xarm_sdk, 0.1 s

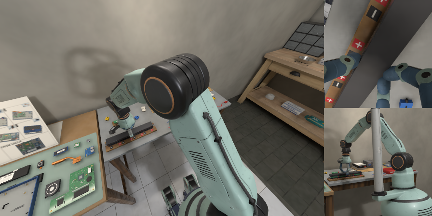R 446 219 43, 0 0 -100, 100 6 0, 24, tips 0 -33 146, 5 13 139, -5 13 140. Camera 50 178 625, 62 -27 -73, -40 -92 0
arm.set_servo_cartesian([446.3, 219.2, 42.9, 179.9, 0.1, 93.3])
arm.set_gripper_position(145)
arm.move_thumb(0.0, -32.9, 146.2)
arm.move_index(5.2, 12.7, 139.5)
arm.move_middle(-5.5, 12.7, 139.9)

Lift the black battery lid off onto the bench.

arm.set_servo_cartesian([446.2, 219.2, 54.0, 179.8, 0.1, 93.3])
arm.set_gripper_position(149)
arm.move_thumb(0.0, 16.1, 113.2)
arm.move_index(-13.8, -17.3, 114.5)
arm.move_middle(14.5, -18.3, 112.9)
